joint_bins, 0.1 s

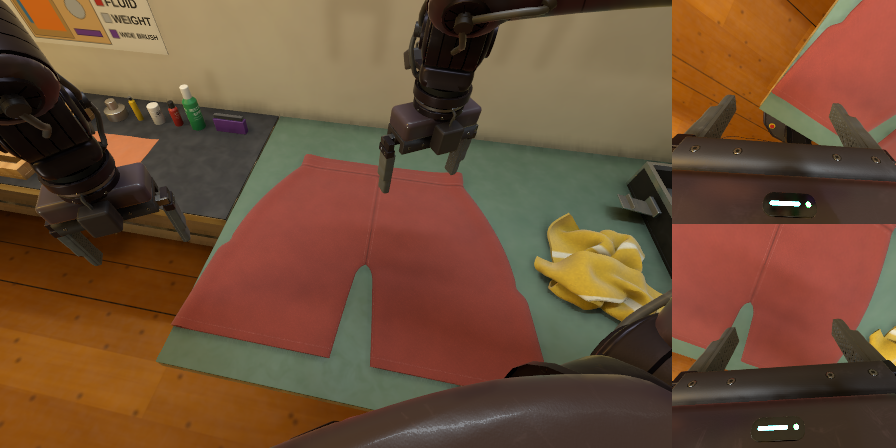R joints -30 133 36 114 -72 32 143, 439 -282 204, 0 0 -100, 0 -100 0, 110. L joints 125 33 -117 105 -76 26 158, 473 145 178, 0 0 -100, 0 -100 0, 110. Torso joints 665. Base. Head -20 52. Camera 126 -28 569, 57 -21 -79, -34 -94 0

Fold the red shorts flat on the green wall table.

128 128 128 128 128 128 128 255 128 129 128 129 128 128 128 255 128 129 123 132 128 128
